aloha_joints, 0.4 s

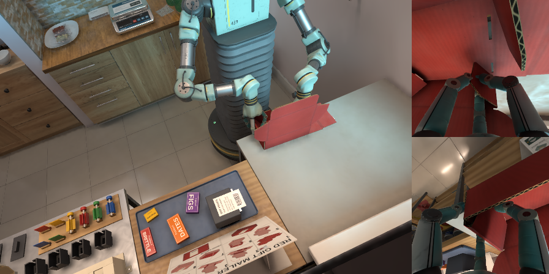R joints 55 30 -82 109 74 -104 79, 473 -110 821, 29 1 -96, 82 51 25, 57, tips 0 -36 147, 32 19 146, -32 18 147. L joints 40 19 -50 93 68 -107 12, 548 91 820, 31 -12 -94, -30 93 -22, 0, tips 0 5 143, 4 -7 146, -5 -6 145. Torso joints 424. Base. Camera 1108 -426 1802, -57 6 -82, 32 93 -16
[0.703, 0.338, -0.872, 1.622, 1.183, -1.863, 0.215, 0.00, 0.000, 0.005, 0.143, 0.004, -0.007, 0.146, -0.005, -0.006, 0.145, 0.958, 0.528, -1.424, 1.900, 1.298, -1.809, 1.370, 0.40, 0.000, -0.036, 0.147, 0.032, 0.019, 0.146, -0.032, 0.018, 0.147, 0.424, 0.000, 0.000, 0.000]

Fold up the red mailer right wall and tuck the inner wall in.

[0.691, 0.331, -0.878, 1.581, 1.164, -1.827, 0.180, 0.22, 0.000, -0.015, 0.130, -0.024, 0.014, 0.118, 0.025, 0.014, 0.118, 0.979, 0.531, -1.421, 1.913, 1.330, -1.829, 1.383, 0.38, 0.000, -0.033, 0.146, 0.031, 0.018, 0.146, -0.028, 0.016, 0.146, 0.424, 0.000, 0.000, 0.000]
